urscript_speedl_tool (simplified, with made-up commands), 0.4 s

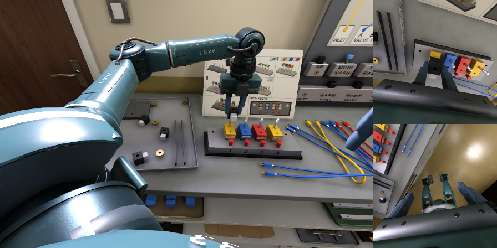R 264 148 101, 0 100 0, 70 0 -72, 110. L 159 306 441, 0 100 0, 100 0 -5, 31. Base. Head 46 40. Camera 1354, 0 64 77, 100 0 0

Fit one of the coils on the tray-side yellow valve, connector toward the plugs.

right: speedl(in_tool([0.000, 0.000, 0.000, 0.00, 0.00, 0.00]), a=5)
right: rq_move(0)
left: speedl(in_tool([0.001, -0.002, 0.018, 0.00, 0.00, 0.00]), a=5)
left: rq_move(252)
set_base([0.000, 0.000, 0.000])
set_head([0.00, 0.00])
